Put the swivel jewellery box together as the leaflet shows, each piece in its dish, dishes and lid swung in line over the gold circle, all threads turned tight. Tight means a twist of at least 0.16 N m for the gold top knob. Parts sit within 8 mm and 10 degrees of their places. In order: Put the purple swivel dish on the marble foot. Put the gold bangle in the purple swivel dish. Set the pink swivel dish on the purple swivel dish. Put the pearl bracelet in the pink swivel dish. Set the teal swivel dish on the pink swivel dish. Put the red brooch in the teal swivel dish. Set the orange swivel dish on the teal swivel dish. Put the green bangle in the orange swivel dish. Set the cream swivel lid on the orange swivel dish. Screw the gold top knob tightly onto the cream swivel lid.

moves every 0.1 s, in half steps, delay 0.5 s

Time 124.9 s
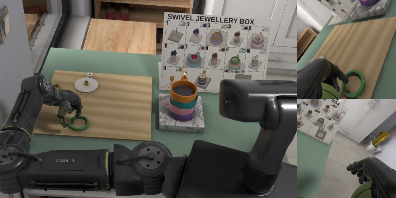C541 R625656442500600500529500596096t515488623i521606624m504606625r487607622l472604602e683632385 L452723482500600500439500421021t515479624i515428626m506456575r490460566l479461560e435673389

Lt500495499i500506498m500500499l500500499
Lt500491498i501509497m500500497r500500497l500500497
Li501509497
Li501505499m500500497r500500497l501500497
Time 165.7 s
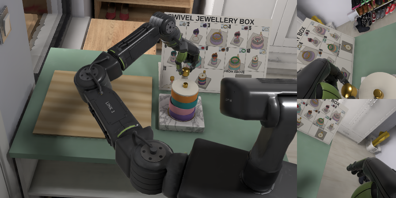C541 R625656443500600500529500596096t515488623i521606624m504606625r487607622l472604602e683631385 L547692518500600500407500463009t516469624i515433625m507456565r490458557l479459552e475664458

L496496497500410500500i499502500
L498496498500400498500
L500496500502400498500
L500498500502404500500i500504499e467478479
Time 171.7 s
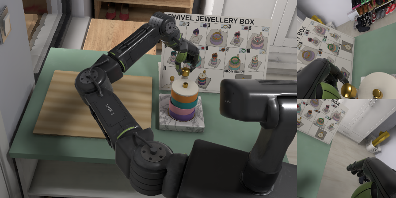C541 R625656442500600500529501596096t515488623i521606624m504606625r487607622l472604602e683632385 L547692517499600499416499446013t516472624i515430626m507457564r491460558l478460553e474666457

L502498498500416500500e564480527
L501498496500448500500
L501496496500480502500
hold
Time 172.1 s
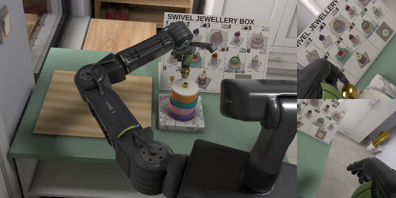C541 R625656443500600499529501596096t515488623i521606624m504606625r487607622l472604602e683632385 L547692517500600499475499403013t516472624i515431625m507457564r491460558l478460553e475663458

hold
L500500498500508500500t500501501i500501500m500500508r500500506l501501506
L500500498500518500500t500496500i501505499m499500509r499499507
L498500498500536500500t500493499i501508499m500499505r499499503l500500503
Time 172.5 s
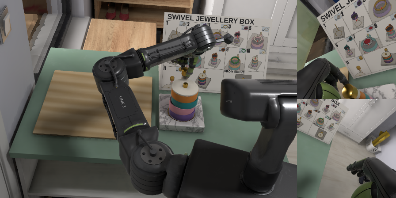C541 R626656443500600499529501596096t515488623i521606624m504606625r487607622l472604602e683632385 L547692518500600500533500406013t515473624i515433625m507457564r491460558l478460553e486660462

L498500498500554500500t500495499i501506499m500499498r500499498l500499498
L500498498500578500500t500495499i501507499m500500497
L500498498500598500500t500494499i501508498m500500497r500500497
L501500496500602500500t500493498i501509498m500500497r500500497l500499498
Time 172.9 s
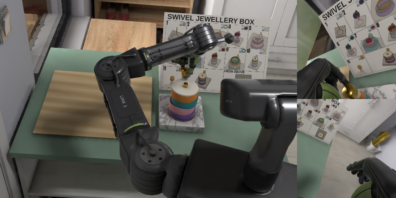C541 R625656443500600499529501596096t515488623i521606624m504606625r487607622l472604602e683632385 L547692518500600500533500406013t515473624i515433625m507457566r491460559l479460554e486660463

L501500496500598500500t500491498i501511497m500500497l500499498
L501498496500596500500t501491497i502513496m500500497r500499497l500499498
L501498496500596500500t501490497i503515496m500500497l500499498e511510508
L501500494498596500500t501489497m500499498l500499498
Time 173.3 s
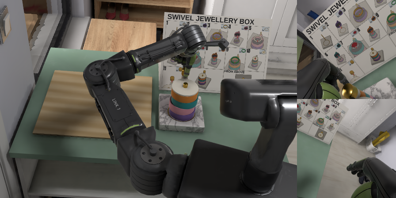C541 R625656442500600500529501596096t515488623i521606624m504606625r487607622l472604602e683632385 L547692518499600500493500400012t516472624i515433625m507456569r490459562l479460556e478662459

L501500494498600500500m500499498r500499498
L502498492498600502500t501493499i501509498m500499500r500499499
L500498492498590502500t501499500i500502500m500501501r500500501l500500501
L500500492498558500500t501502500i500498500
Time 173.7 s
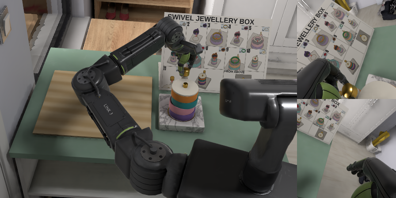C541 R625656443500600499529501596096t515488623i521606624m504606625r487607622l472604602e683632385 L547693518499600500426499432011t515471624i515433625m507456566r490459559l478459553e473666456

L500500492500494502500
L497498493500440502500e441508481
L496496497500412500500
L498496498500400500500
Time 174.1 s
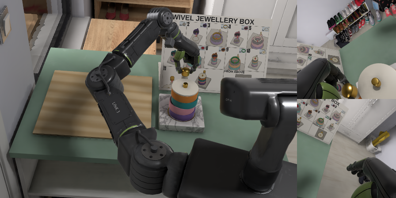C541 R625656443500600499529501596096t515488623i521606624m504606625r487607622l472604602e683631385 L547692518500600500400500500011t514471624i515433625m507455563r490458556l478458551e484666462

L500498498500400498500e446486471
L502498500500404498500
L500498498500406498500
L501496496500406498500i500502500e509498506
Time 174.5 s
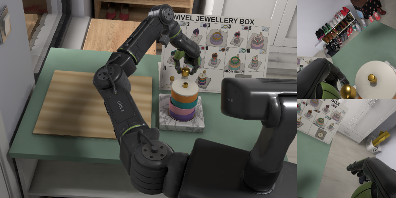C541 R625656442500600499529501596096t515488623i521606624m504606625r487607622l472604602e683631385 L547693518500600500400500502014t515473624i515431625m507457564r490458558l478458553e484667462

L500496498500400498500i500501500
L502498498498394500500i500501500m500500503r500501502l501501502
L502496498500400500500t500499500i500504499m500500510r500501508l501503507
L502496498500412500500t501494499i501508498m500500507r500501506l501502505
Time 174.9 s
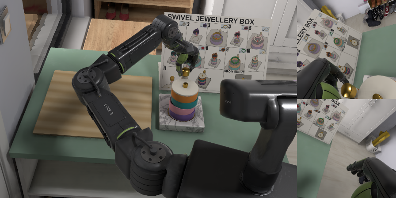C541 R625656442500600499529501596096t515488623i521606624m504606625r487607622l472604602e683632385 L547693518499600500425499434014t515473624i515430626m507457564r490458558l478458553e472665456

L500498498500460502500t501489498i502513497m500499501r499499501l500500501
L500498498500526502500t501487497i502513497m500500497r500500497l501500497
L498498498500574500500m500500497r500500497l501500498
L499498496498598500500t501487497i501512497m500500497r500500497l501499498
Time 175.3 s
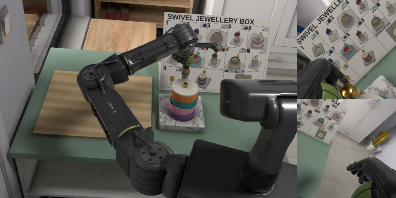C541 R625656443500600499529501596096t515488623i521606624m504606625r487607622l472604602e683632385 L547693517500600499490499400014t515473624i515431626m507457565r490459558l478458553e478663459

L499498496500604502500m500500497l500500498e452512475
L498498498500602500500i502514496m500500497r500500497l500500498
L500498498500600500500t500489497i502513496m500500497r500499497l500500498
L501498496500598500500t500491497i502512497l500499498
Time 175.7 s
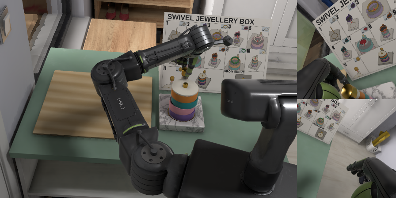C541 R626656443500600499529501596096t515488623i521606624m504606625r487607622l472604602e683632385 L547693518500600500517500401010t515471624i516435625m507456570r490459562l479460556e483663461

L501498496498598500500i502511497m500499498
L501498496498600500500i502512497r499499499l500499499
L501498496500600500500t500493498i502509498
L501498494500594500500t500498500i500503500r500500499
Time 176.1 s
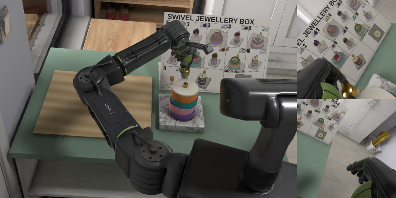C541 R625656443500600500529501596096t515488623i521606624m504606625r487607622l472604602e683631385 L547693518499600500438499422009t516469624i515433625m507457566r490459559l479460554e473666456

L501498494500572500500t501501500i500499500m500501501r501501500l500501501
L501498494500512500500t501502500i500497500e513494507
L498498498500452502500r500500501
L496498497500416500500i500499500
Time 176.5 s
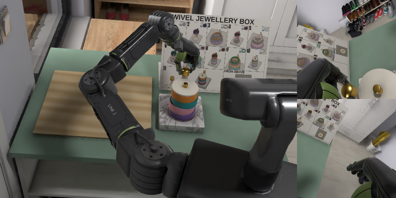C541 R625656443500600499529501596096t515488623i521606624m504606625r487607622l472604602e683631385 L547693518499600500403499476010t516469624i515433625m507456564r490458557l479459552e479668460

L498496498502402500500t500501500m500500501r500500501e425500467
L500498498502402500500t500502500m500500504r500500502l501500502
L500496500500404498500i500502500
L500496500500404498500r500500502
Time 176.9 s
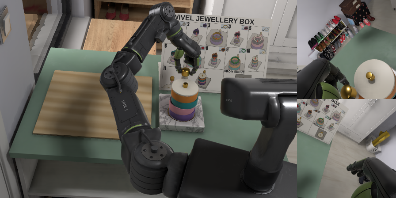C541 R626656443500600499529501596096t515488623i521606624m504606625r487607622l472604602e683631385 L547693518500600500402500520013t516472624i515432625m507456564r491459557l478459552e490666464

L502498498500404498500
L502498498500402498500i500502499
L500496498500398500500i500503499
L500496498500398500500t499501500m499500506r499501506l500501505
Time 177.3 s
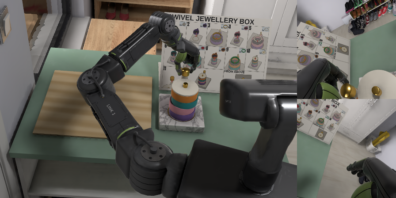C541 R625656442500600500529501596096t515488623i521606624m504606625r487607622l472604602e683632385 L547693517499600500411499454014t516473624i515429626m507457566r491459558l478460553e475667458

L503498496502408500500t500496499i501506499m499500505r499501505l500501504
L503498496500442500500t500491498i502511498m500500501r500500502l500500501
L500498498500506502500t501487497i502514497m500500497r500500497l501500497
L498498498500562502500
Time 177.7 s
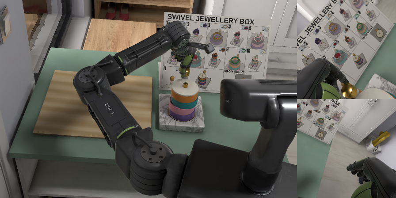C541 R625656443500600499529501596096t515488623i521606624m504606625r487607622l472604602e683632385 L547693518500600499466499406015t516474624i515431626m507457568r491459560l479460555e474664457

L497498495498592500500t501488497m500500497r500500497l501499498
L499498496498604500500i502513496m500500497r500500497l500500498e446510471
L498498498500604500500i502514496m500500497l500500498
L499498496500600500500m500500497r500499497l500500498
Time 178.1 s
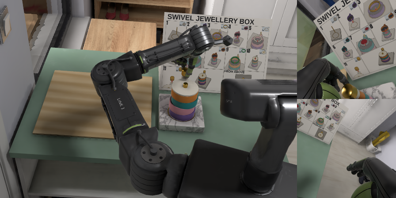C541 R626656443500600499529501596096t515488623i521606624m504606625r487607622l472604602e683632385 L547693518500600500527500404012t515472623i515433625m506457572r490460564l479461558e485663462

L499498496500598500500
L501498496500596500500t498491498m500499498r500499498l500499498
L499498496498600500500
L499498496498604500500i502513497m500499499r500499499
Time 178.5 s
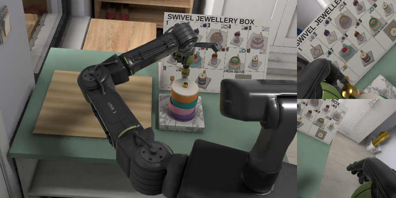C541 R625656443500600499529501596096t515488623i521606624m504606625r487607622l472604602e683632385 L547693518499600499467499406010t517470623i515433625m506457568r490460560l479460555e475665458

L499498496498598500500t500496499i501506499
L499498494498584500500t501500500i500499500m500501501r500500501l500501501
L501498496500532500500t501502500i500499500e533486510
L500498498500468500500t501501500
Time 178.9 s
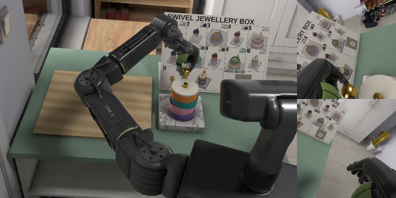C541 R625656443500600499529501596096t515488623i521606624m504606625r487607622l472604602e683632385 L547693518499600500412499452010t516470623i515433625m506457565r490459558l479460552e475668458

L498498498500424500500
L498498498500404498500
L500496498500400498500
L500498498500402498500
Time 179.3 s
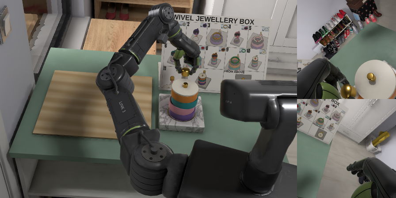C541 R625656443500600499529501596096t515488623i521606624m504606625r487607622l472604602e683632385 L547693518500600500402500522011t515470624i515433625m507456564r490458557l478459552e491667464

L500496498502404498500e472482485
L500496498502404498500i500502499
L500496498500404498500i500503499
L502498498498398500500
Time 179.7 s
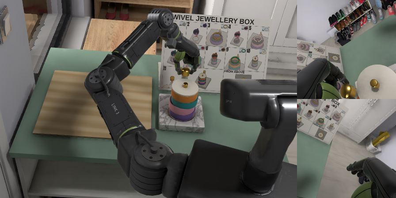C541 R625656442500600500529500596096t515488623i521606624m504606625r487607622l472604602e683632385 L547693517499600500403499477013t516472624i515430626m507457565r490459558l478460552e479668460

L502496498500396500500
L503496496500406500500
L503496496500422500500
L500498498500454500500
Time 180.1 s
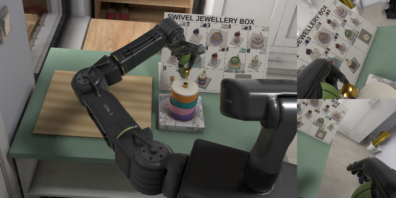C541 R625656443500600499529501596096t515488623i521606624m504606625r487607622l472604602e683632385 L547693517500600500444500417013t516471624i515430625m507457565r490459558l478460553e472665456

L500498498t501499499
Li501501500
Lt501498499
Lt499501500m500500509r500501508l501501507
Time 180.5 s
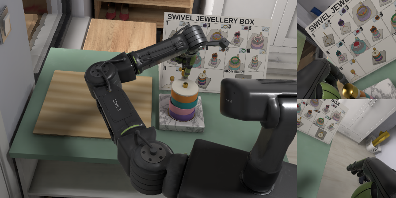C541 R625656443500600499529501596096t515488623i521606624m504606625r487607622l472604602e683632385 L547693518500600500515500401013t516472624i515432625m507457565r490459558l478460553e482663461

L500500498500508500500t499497500i500504499m500500508r500501507l501501506
L500500498500518500500t500492499i501509498m500499503r499500503l501500502
L498500498500534502500t500489498i501511497m500500497r500500497l501500497
L498498498500554502500r500500497l501500497
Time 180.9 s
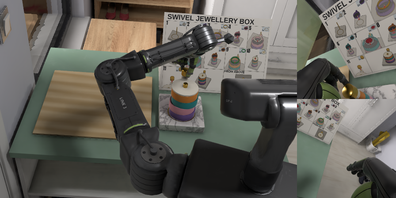C541 R625656442500600499529501596096t515488623i521606624m504606625r487607622l472604602e683632385 L547693518500600500535500406013t516472623i515432625m507457565r490459558l478460553e487662463

L498498498500578500500t500490498i501511498m500500497r500500497l500500498
L498498498500598500500t500489497i502512497m500500497r500500497l500500498
Re500500498 L498500498500604500500m500500497l500499498e455510477
L500500498500602500500m500500497r500499497l500499498
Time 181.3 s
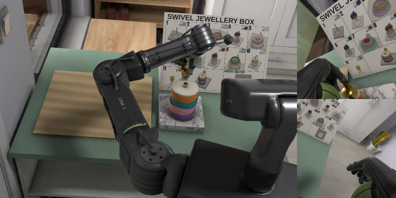C541 R625656443500600499529501596096t515488623i521606624m504606625r487607622l472604602e683632385 L547693518500600500529500404011t516472623i515433625m507457572r490460564l479461558e486663463

L501498496500598498500
L501500496500596498500
L501500496500598500500m500499498r499499499l500499499
L501500496498602502500
